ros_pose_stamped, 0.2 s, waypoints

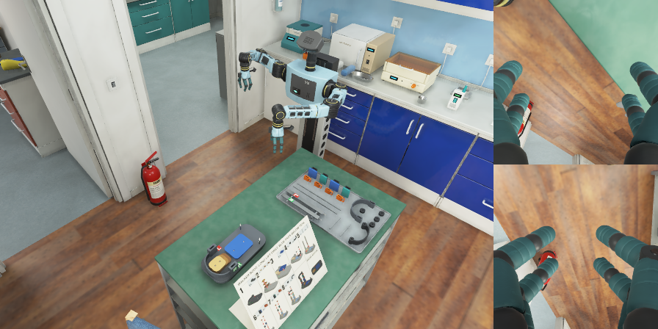R 252 -401 174, 0 0 -100, 26 97 0, 37, tips 19 -26 131, 19 27 131, -19 27 131, -19 -27 131. L 588 164 151, 0 0 -100, 67 74 0, 100, tips 19 59 131, 19 -58 131, -19 -58 131, -19 58 131. Base. Camera 1762 1040 1314, -54 -51 -67, -68 73 -1
right_pose: {position: {x: 0.2522, y: -0.4014, z: 0.1740}, orientation: {x: -0.131, y: -0.991, z: 0.000, w: 0.001}}
right_gripper: {position: 0.0370}
right_thumb: {thumb_x: 0.0186, thumb_y: -0.0265, thumb_z: 0.1307}
right_index: {index_x: 0.0186, index_y: 0.0267, index_z: 0.1314}
right_middle: {middle_x: -0.0186, middle_y: 0.0267, middle_z: 0.1314}
right_ring: {ring_x: -0.0186, ring_y: -0.0268, ring_z: 0.1314}
left_pose: {position: {x: 0.5880, y: 0.1641, z: 0.1513}, orientation: {x: 0.361, y: 0.933, z: 0.001, w: 0.000}}
left_gripper: {position: 0.1003}
left_thumb: {thumb_x: 0.0185, thumb_y: 0.0586, thumb_z: 0.1309}
left_index: {index_x: 0.0186, index_y: -0.0579, index_z: 0.1311}
left_middle: {middle_x: -0.0186, middle_y: -0.0581, middle_z: 0.1310}
left_ring: {ring_x: -0.0186, ring_y: 0.0583, ring_z: 0.1310}
base: {forward: 0.0000, left: 0.0000, turn_left: 0.000}

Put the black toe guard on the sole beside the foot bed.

right_pose: {position: {x: 0.2507, y: -0.3992, z: 0.1752}, orientation: {x: -0.131, y: -0.991, z: 0.000, w: 0.001}}
right_gripper: {position: 0.0374}
right_thumb: {thumb_x: 0.0186, thumb_y: -0.0274, thumb_z: 0.1312}
right_ring: {ring_x: -0.0186, ring_y: -0.0267, ring_z: 0.1314}
left_pose: {position: {x: 0.5864, y: 0.1659, z: 0.1518}, orientation: {x: 0.361, y: 0.933, z: 0.000, w: 0.001}}
left_thumb: {thumb_x: 0.0185, thumb_y: 0.0592, thumb_z: 0.1309}
left_index: {index_x: 0.0186, index_y: -0.0586, index_z: 0.1310}
left_middle: {middle_x: -0.0186, middle_y: -0.0588, middle_z: 0.1310}
left_ring: {ring_x: -0.0186, ring_y: 0.0589, ring_z: 0.1310}
base: {forward: -0.0221, left: 0.0462, turn_left: -0.001}
